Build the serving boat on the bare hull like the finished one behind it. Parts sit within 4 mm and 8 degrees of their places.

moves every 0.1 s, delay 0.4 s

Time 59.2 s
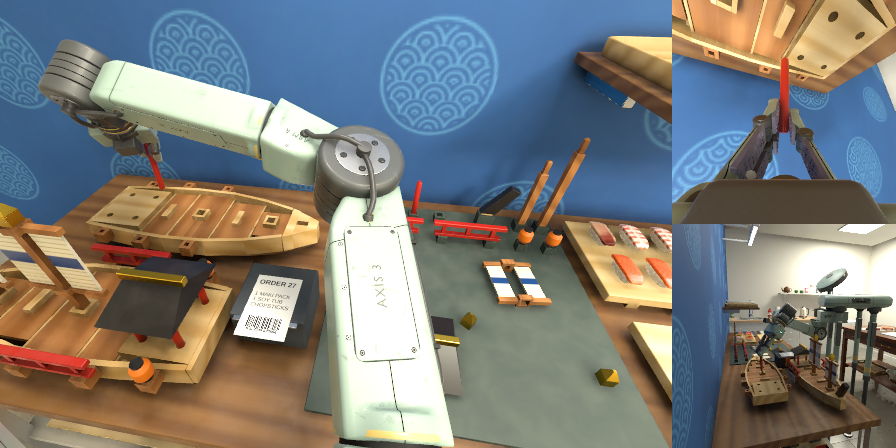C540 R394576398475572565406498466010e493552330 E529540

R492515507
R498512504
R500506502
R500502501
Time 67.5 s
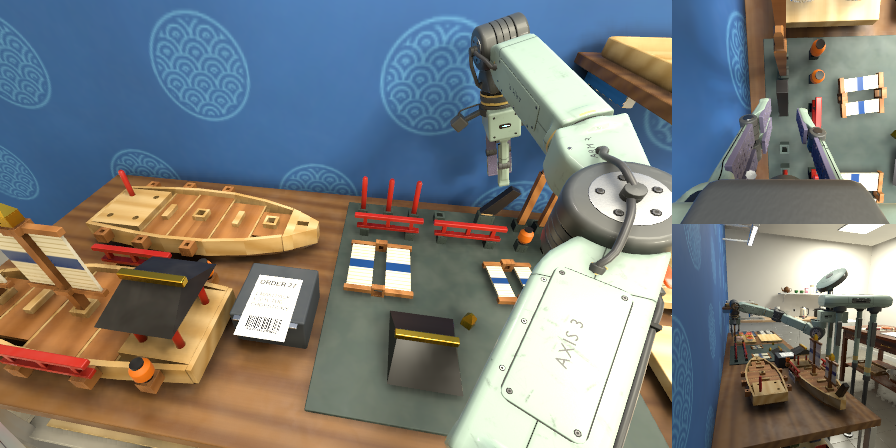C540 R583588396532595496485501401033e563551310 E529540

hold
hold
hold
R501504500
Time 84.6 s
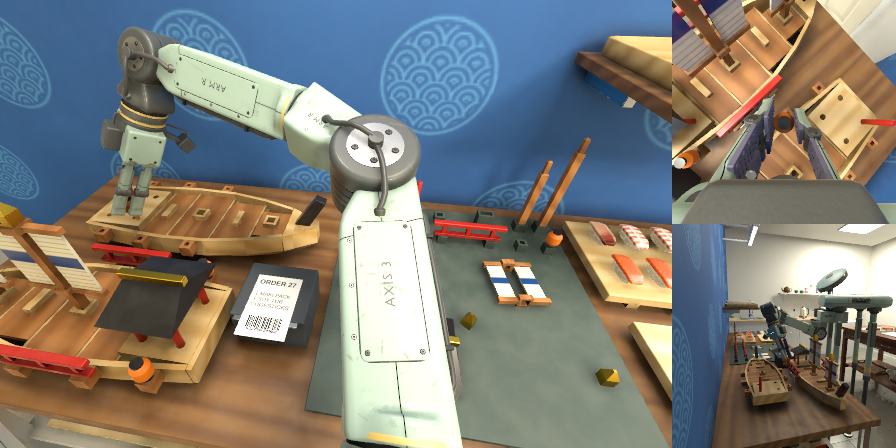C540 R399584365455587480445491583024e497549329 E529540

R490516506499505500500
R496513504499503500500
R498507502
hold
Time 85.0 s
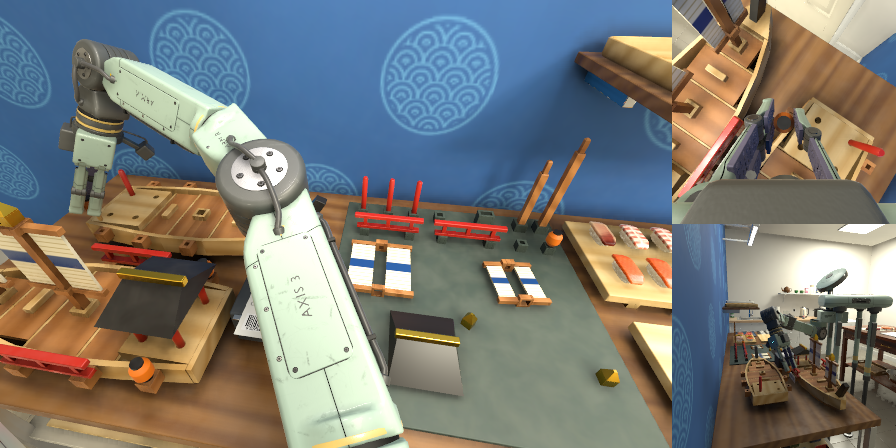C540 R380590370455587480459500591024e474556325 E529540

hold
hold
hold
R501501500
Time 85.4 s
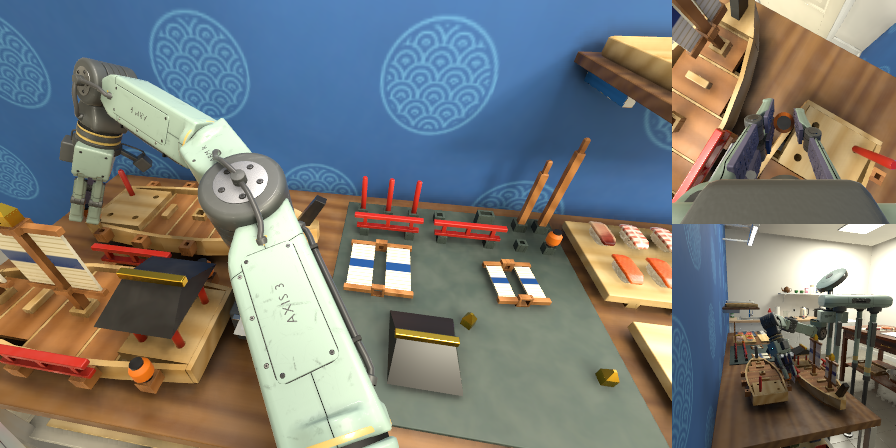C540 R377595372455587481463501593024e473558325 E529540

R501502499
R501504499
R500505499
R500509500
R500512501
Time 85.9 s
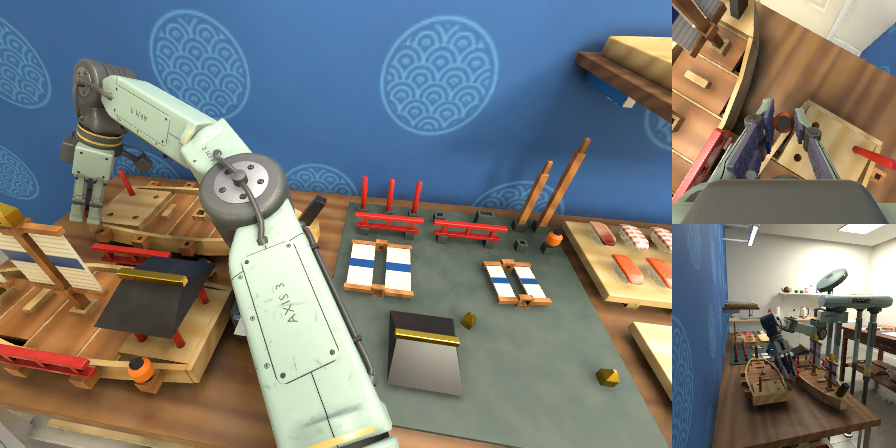C540 R378596372455587481463501593024e474558326 E529540

R500516501500500499500
R500518501
hold
R502512502
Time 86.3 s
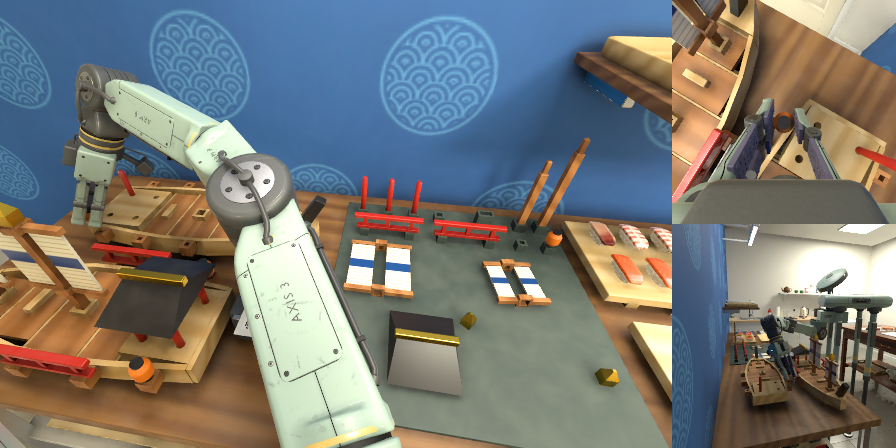C540 R377597372454587481463500593024e475558327 E529540

hold
hold
R503505502
R503500502
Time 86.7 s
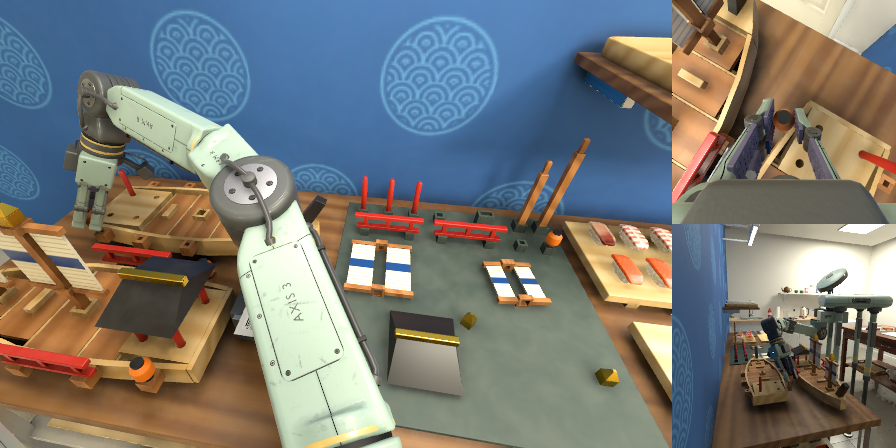C540 R377599371453586481463500593024e475559327 E529540

R502497501
R500496500
R499496500
hold
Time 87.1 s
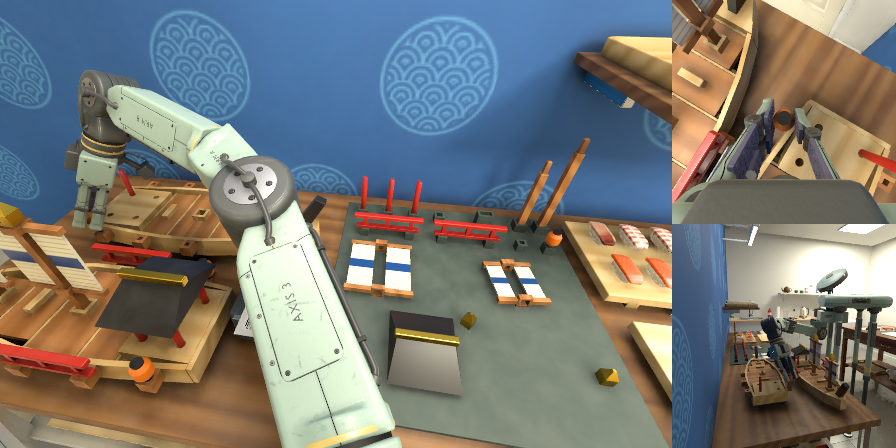C540 R378598371454587481463501593024e475559327 E529540

hold
hold
hold
R501501500496500509500
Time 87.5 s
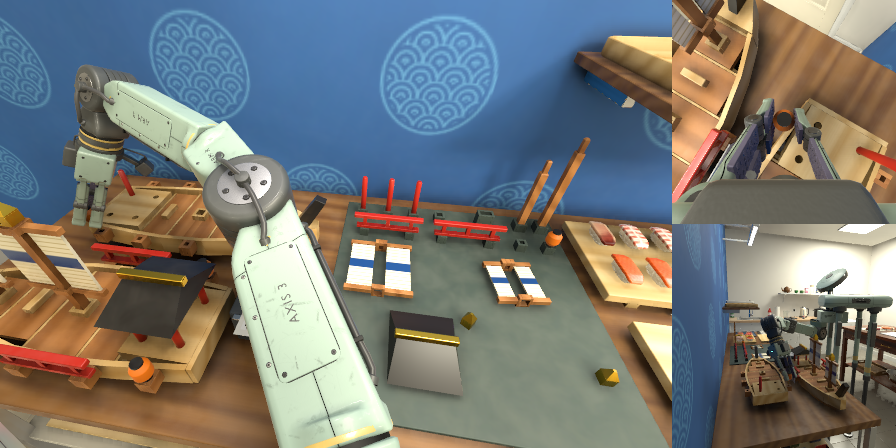C540 R378597372455587481463501593024e474558326 E529540

R503501501493500517500
R504501502495501514500
R502501500
R499503499
R500504500
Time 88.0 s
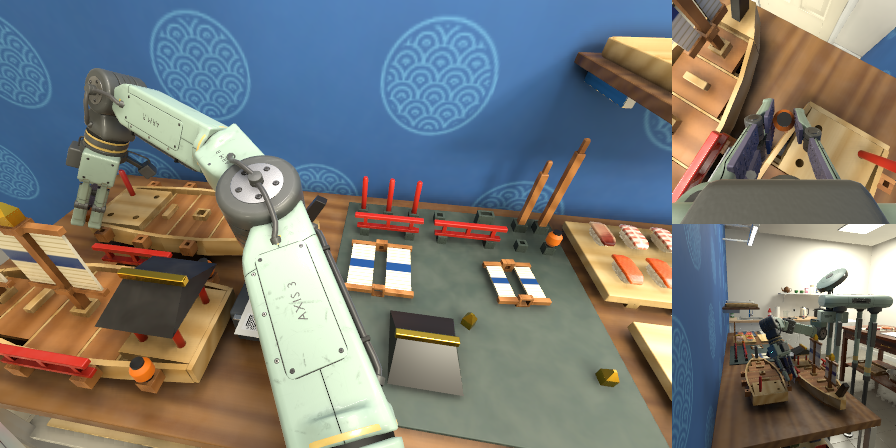C540 R378597372445580477463501593024e481561330 E529540

R501506501
R501505501
R501506501
hold
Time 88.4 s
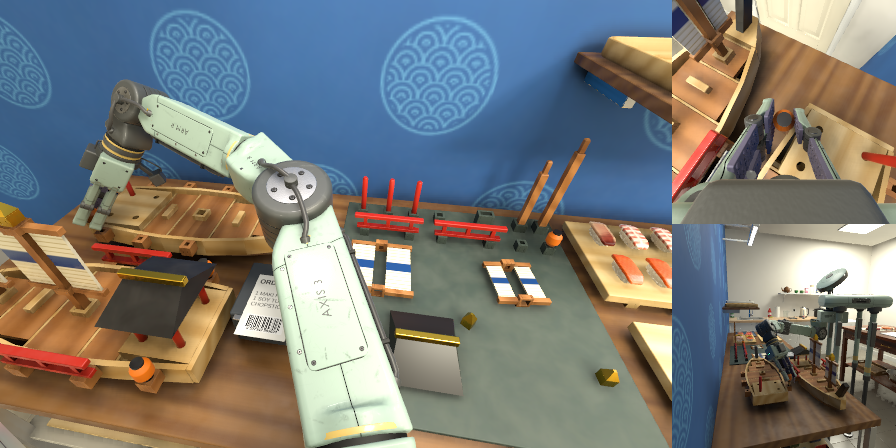C540 R378598371441577476463501593024e485563331 E529540

hold
R500502501
R500499501
R500497500
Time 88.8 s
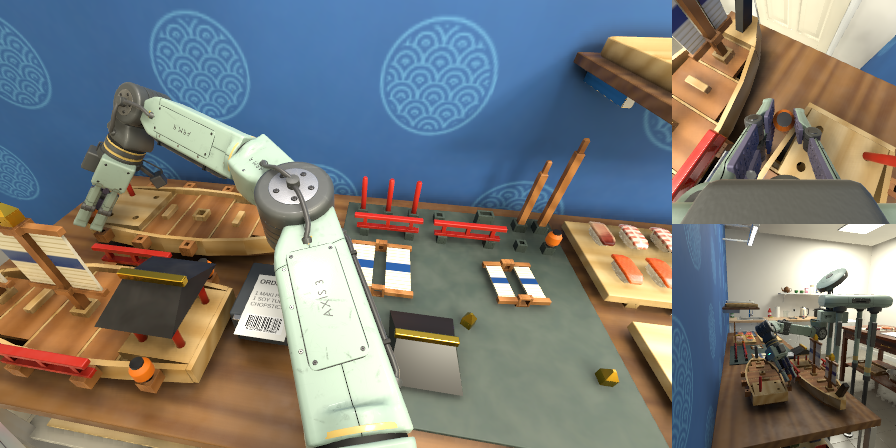C540 R378599372440576476463501593024e485563331 E529540

R500495500
hold
hold
hold
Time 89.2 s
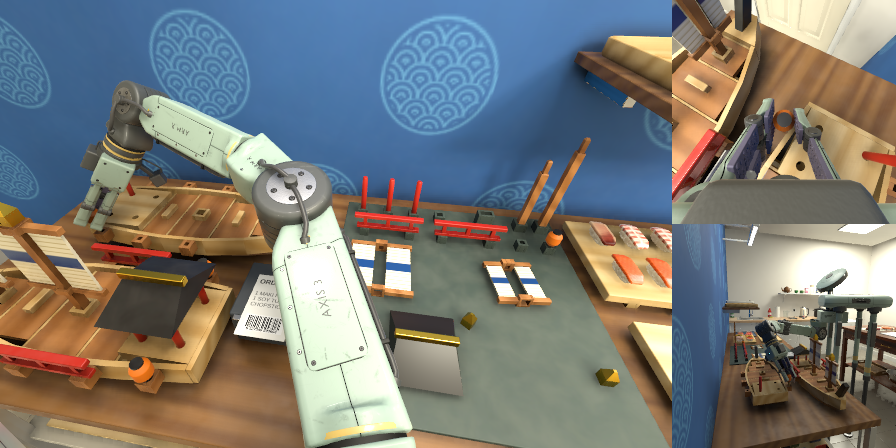C540 R378598372441577476463501593024e485563331 E529540

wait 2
R501501499
R501502498
R501504499
R500505500
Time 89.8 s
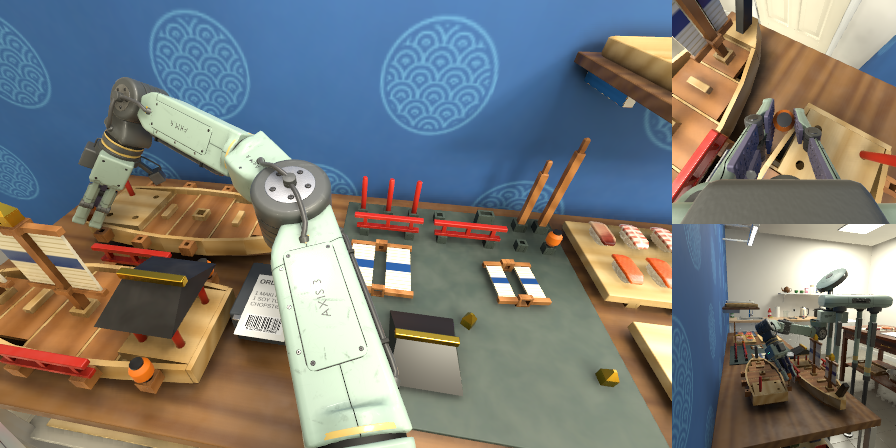C540 R378597372441577476463501593024e485562331 E529540

R500505500
R500505500500499500500
R500506500
hold
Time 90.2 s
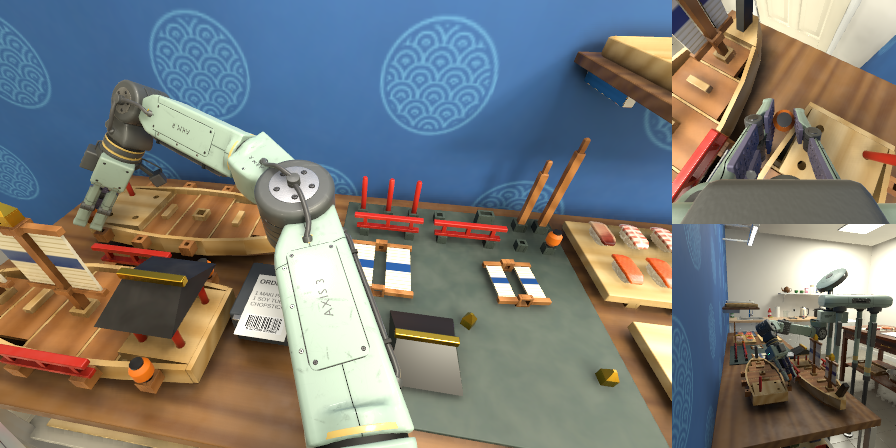C540 R379598371441577476463501593024e486563331 E529540

hold
R499502500
R499499500
R500497499
R500495500
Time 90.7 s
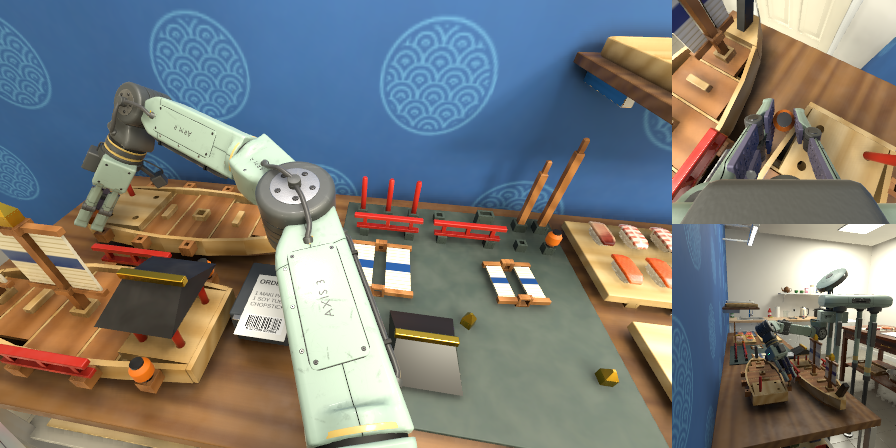C540 R379598371440576475463501593024e486563332 E529540

hold
hold
hold
hold
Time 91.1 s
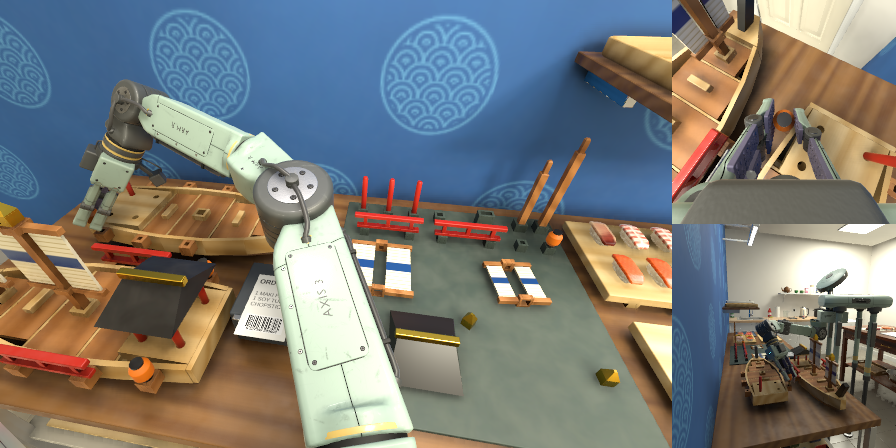C540 R379597371441577475462501593024e485562331 E529540

hold
R499501501
R499502503500501500500
R499504503
R499504501
R500505500
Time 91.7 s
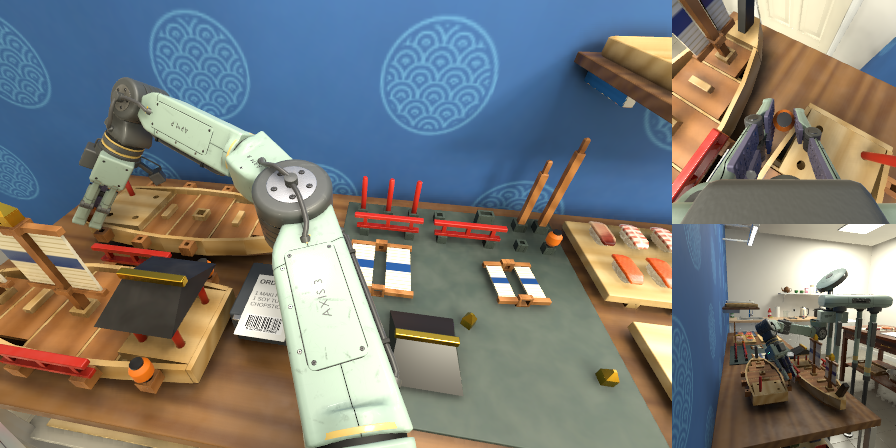C540 R378597371441577475462501593024e485562331 E529540

R500505500
R500506500
hold
hold
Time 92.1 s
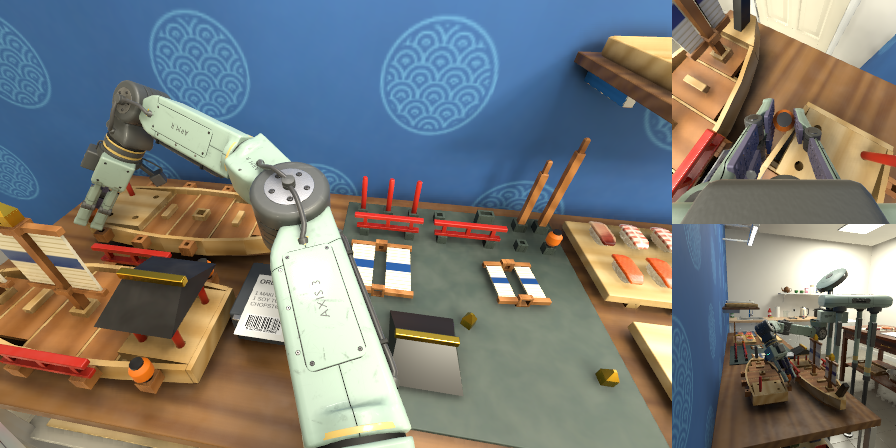C540 R378598372441577476463501593024e485563331 E529540

R500502500
R500499500
R500497500
R500495500
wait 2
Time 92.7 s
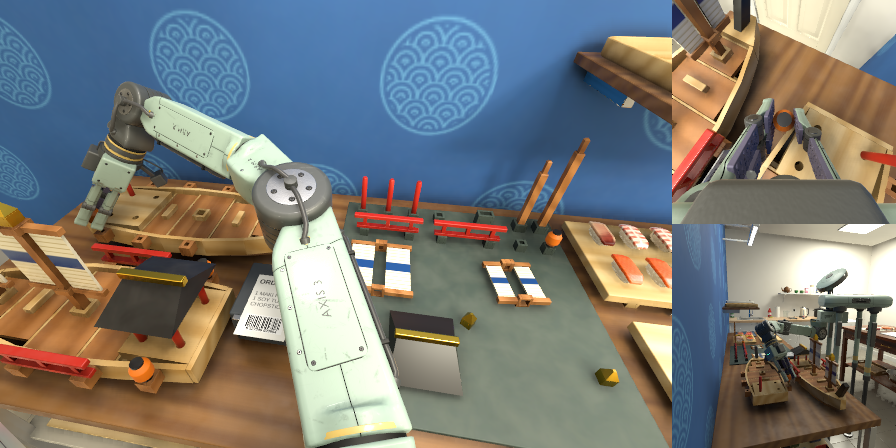C540 R378598372441577476463501593024e485563331 E529540

hold
hold
hold
R501501499
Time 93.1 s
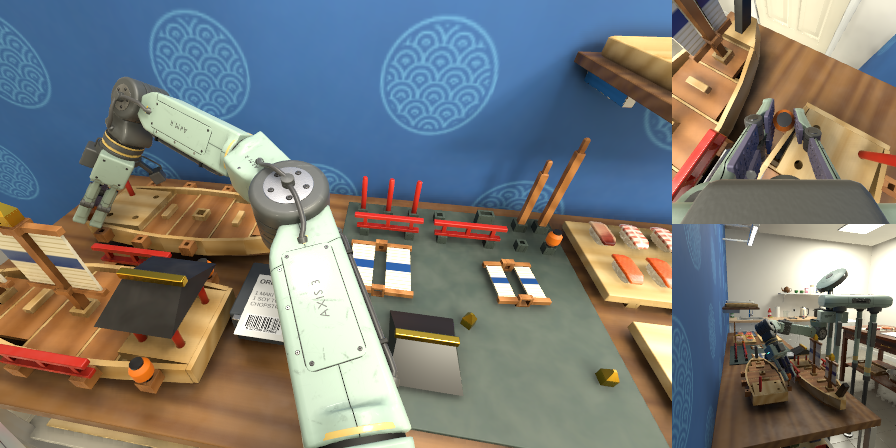C540 R378597372441577476463501593024e484562331 E529540

R502503498
R502504499
R501504500
R500505501500499500500
R500505500
hold
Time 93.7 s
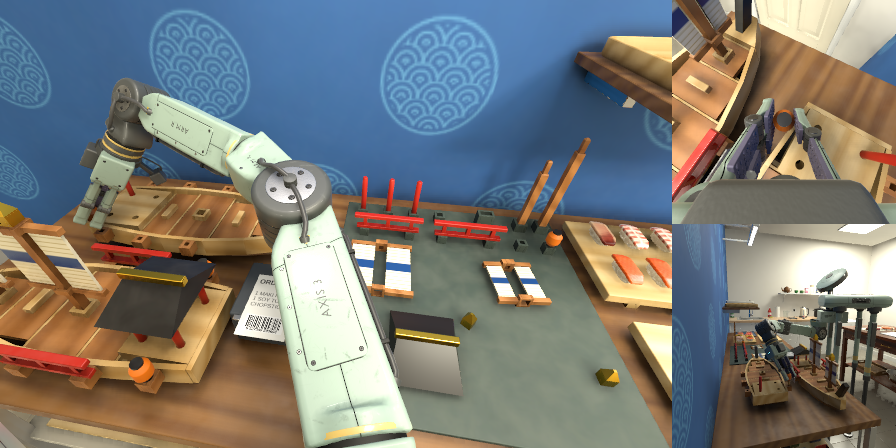C540 R379598372441577476463501593024e486563331 E529540

hold
hold
R500504500
R500507500
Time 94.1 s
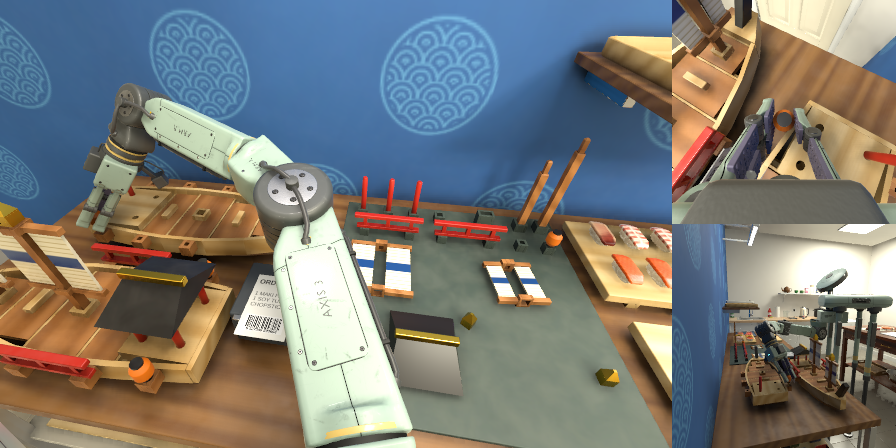C540 R379600372441577475462501593024e486564331 E529540

R500508500
R500506500
R501504500
hold
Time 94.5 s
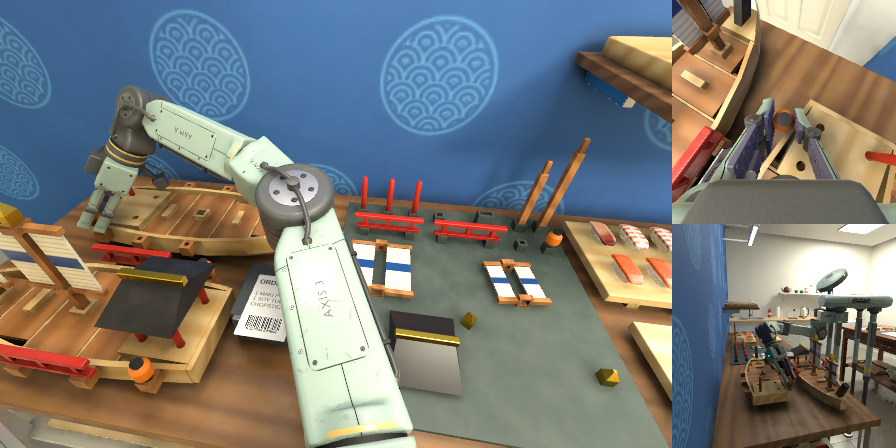C540 R379601372441577476462501593024e486564331 E529540

hold
R500503500499500500512
hold
hold
hold
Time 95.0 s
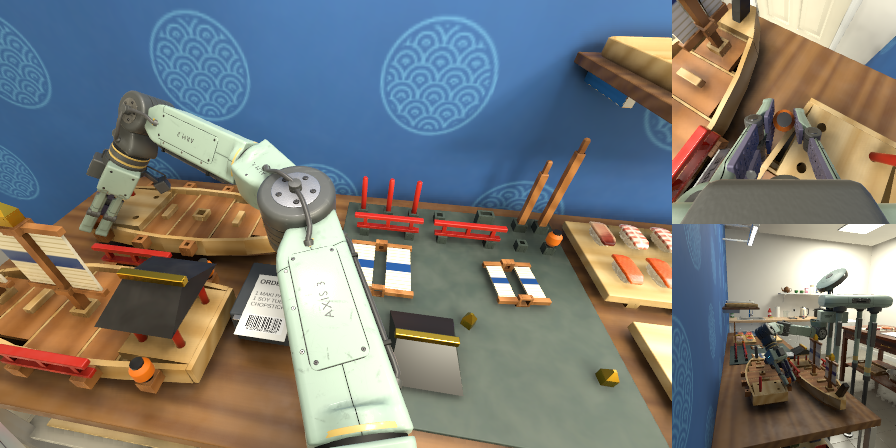C540 R379602372441577475462501593024e486565332 E529540

hold
hold
R503497501
R507492502
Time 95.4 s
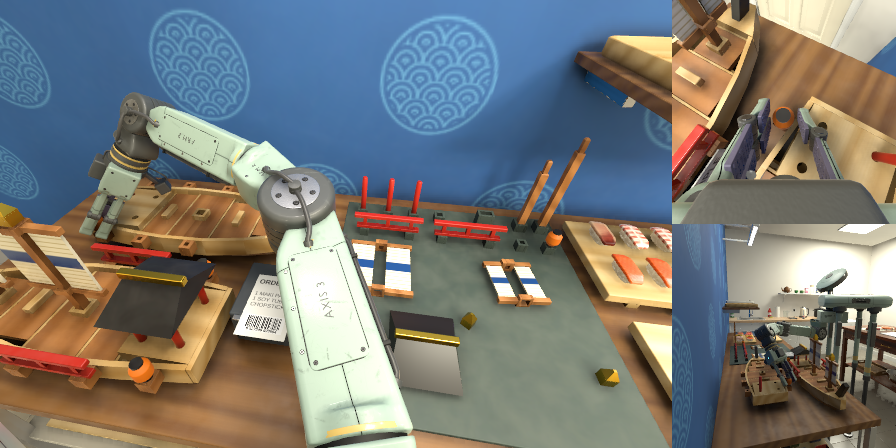C540 R379603372441576475462501593036e486566332 E529540

R513484505501499500491
R519477507503497500500
R528473508506493500500
R538472506511487500500
R546474505514483499500
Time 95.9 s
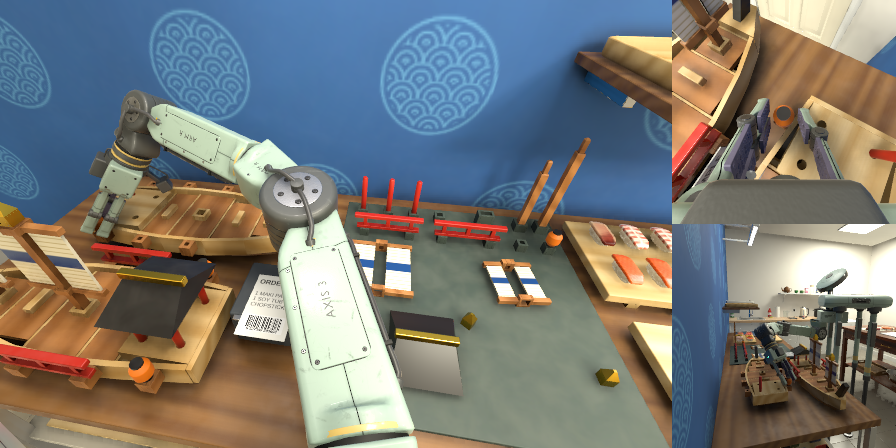C540 R381601372441577475462501593036e488564332 E529540

R550479504514482499500
R551485504515481499500
R551490504515479498500
R549492504514478497500
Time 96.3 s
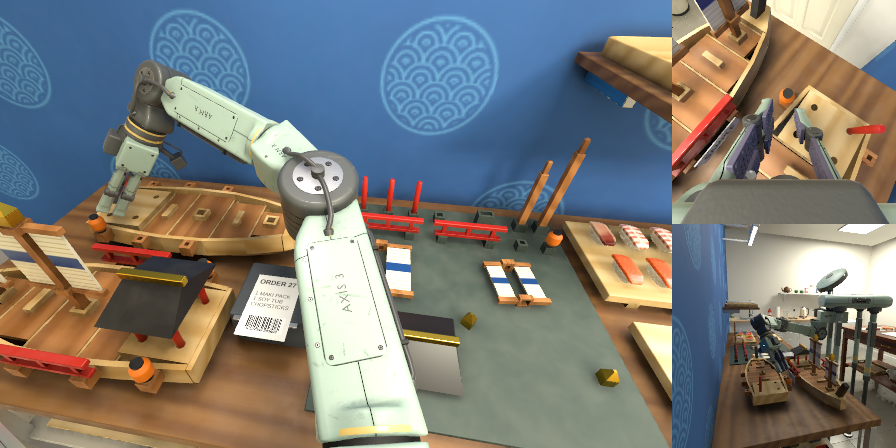C540 R395589376444579477450489586027e498557332 E529540

R550494505514478497500
R550495506514477497500
R550496506513477497500
R548496505512477497500
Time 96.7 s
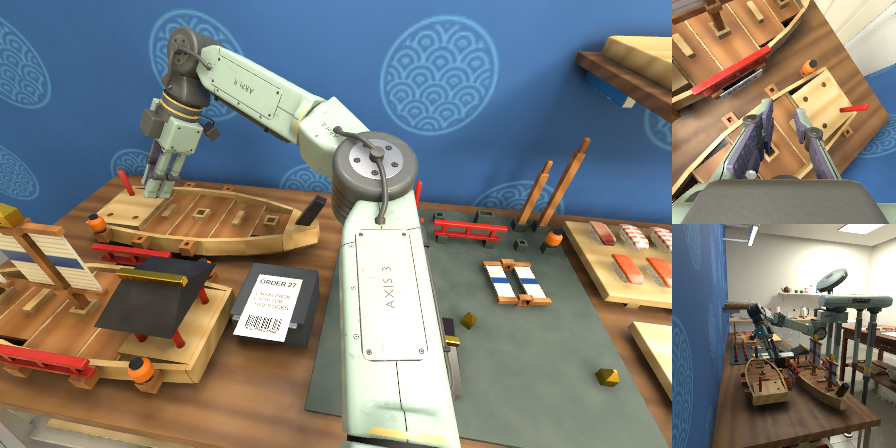C540 R416583378452585480427474563027e513552331 E529540

R547497505512476496500
R546497505511476496500
R547498505511476496500
R547498504510476496500
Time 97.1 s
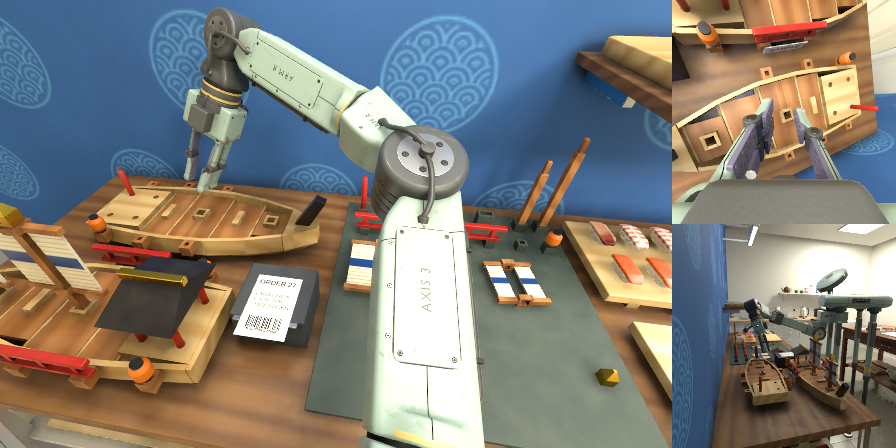C540 R438581381461591484410466529027e525550329 E529540

R546498503509476496500
R547499502509475495500
R548499502509474495500
R549499502508474495500
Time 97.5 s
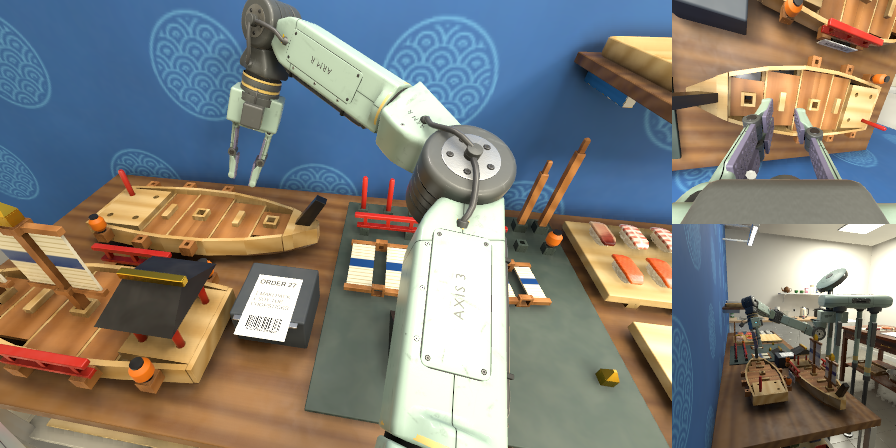C540 R459579383471595488405469490027e535549325 E529540

R549502502506475495500
R549505502506475495500
R548507501506475495500
R549511501505475494500
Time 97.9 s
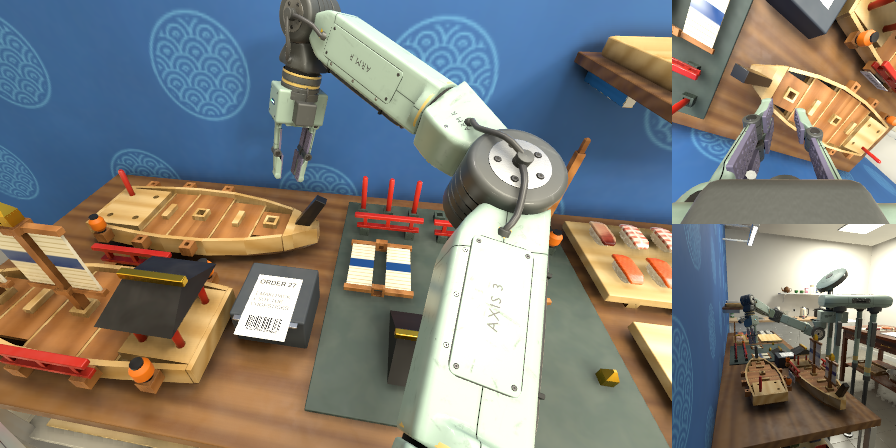C540 R479579384481598492415479452027e545549321 E529540

R548517501504475494500
R545524502503477495500
R543531502503477495500
R534533501502479496500e519506486
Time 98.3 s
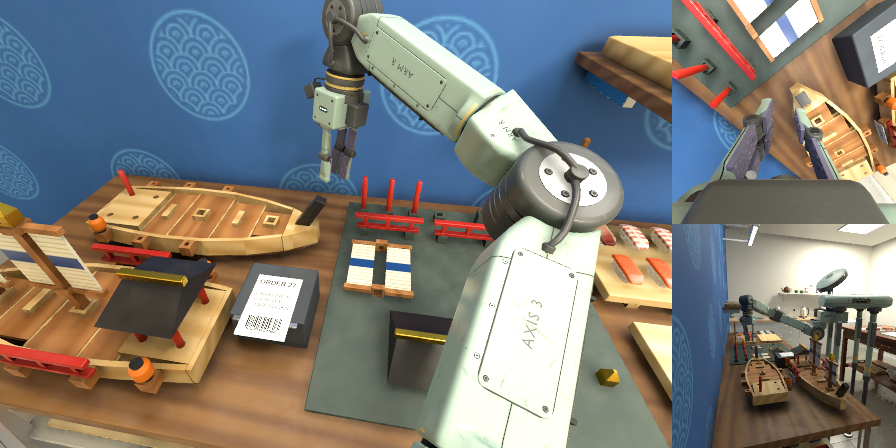C540 R501581385490599496438491422027e555551316 E529540

R524533501501483497500e515504488
R514526500501488499500e510507494
R507521500500491500500
R503513500500495500500
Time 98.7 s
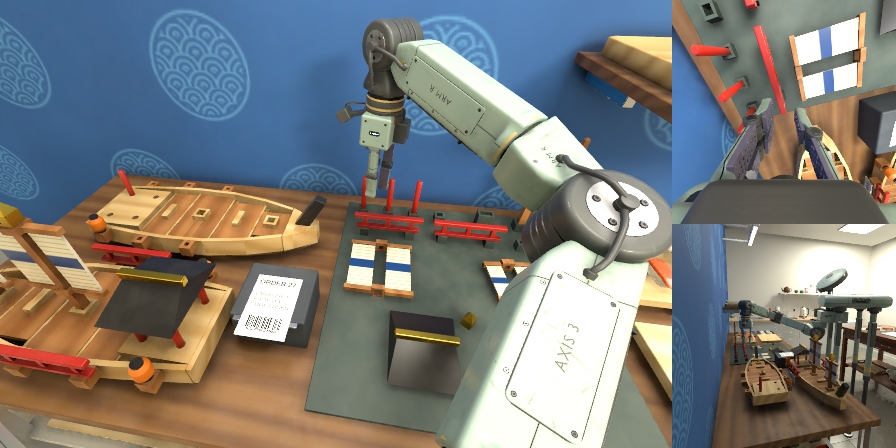C540 R520593386498600499468499405027e565556310 E529540

R500506500
hold
hold
hold
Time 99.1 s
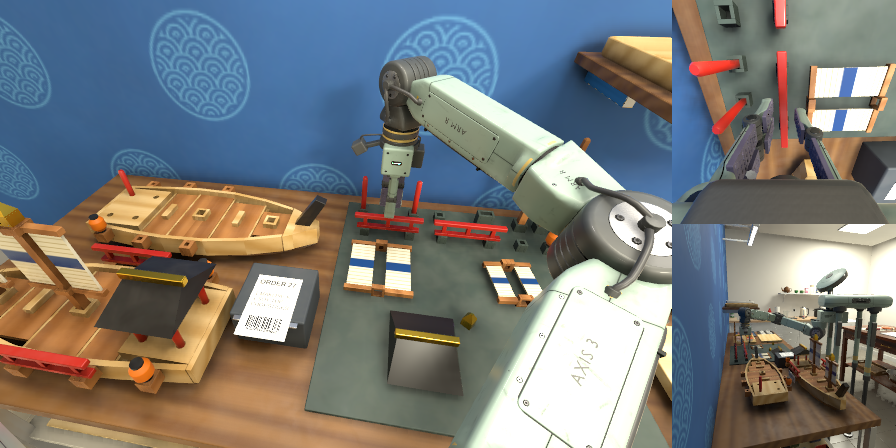C540 R526603387500600499485499401027e568559309 E529540

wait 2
R499504501
R499508501
R500512500
R500513500
R500511500
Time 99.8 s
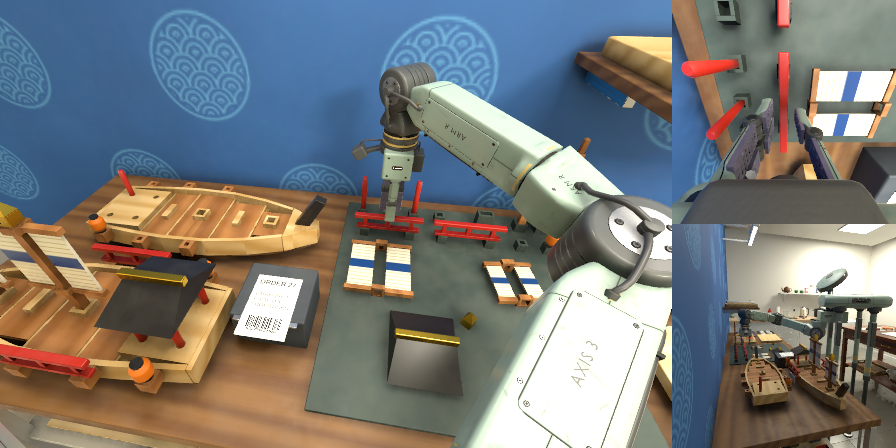C540 R526604387500600500486500401027e568559309 E529540

R500507500
hold
hold
R500500500500500500473
